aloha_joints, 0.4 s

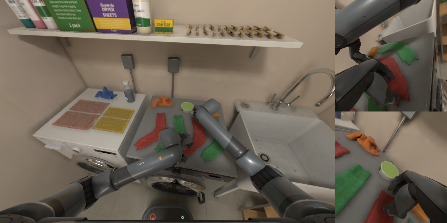R joints 24 30 -30 93 18 -66 36, 647 -197 894, 1 1 -100, 100 2 1, 38, tips 17 19 123, 26 73 125, 6 74 125, -15 74 121. L joints 21 20 -60 115 15 -72 24, 416 -95 893, -1 1 -100, -64 76 1, 38, tips 17 -20 124, 26 -73 124, 6 -74 125, -15 -74 121. Torso joints 721. Base. Head 0 46. Camera 131 0 1477, 70 0 -72, 0 -100 0
[0.370, 0.353, -1.050, 2.015, 0.260, -1.251, 0.415, 0.39, 0.017, -0.020, 0.124, 0.026, -0.073, 0.124, 0.006, -0.074, 0.125, -0.015, -0.074, 0.121, 0.422, 0.527, -0.515, 1.616, 0.310, -1.156, 0.627, 0.39, 0.017, 0.019, 0.123, 0.026, 0.073, 0.125, 0.006, 0.074, 0.125, -0.015, 0.074, 0.121, 0.721, 0.000, 0.000, 0.000, 0.001, 0.799]

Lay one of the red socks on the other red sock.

[0.358, 0.340, -1.075, 1.963, 0.238, -1.189, 0.409, 0.39, 0.017, -0.020, 0.123, 0.026, -0.073, 0.124, 0.006, -0.074, 0.125, -0.015, -0.075, 0.121, 0.416, 0.515, -0.526, 1.583, 0.295, -1.121, 0.629, 0.39, 0.017, 0.019, 0.123, 0.026, 0.074, 0.124, 0.006, 0.074, 0.125, -0.015, 0.074, 0.121, 0.721, 0.000, 0.000, 0.000, 0.001, 0.799]
